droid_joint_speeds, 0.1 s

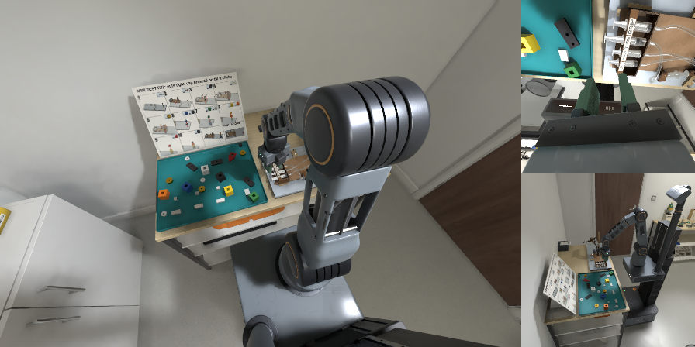R joints 3 6 129 -1 44 -19, 390 -21 133, 0 -1 -100, 28 -96 1, 33. Torso joints 466. Base. Camera 8 145 682, 54 -17 -82, -30 -95 0

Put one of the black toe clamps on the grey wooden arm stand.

[-0.59, 0.45, -0.21, 0.00, -0.25, 0.09, 0.70, 0.000, 0.000, 0.000, 0.00]
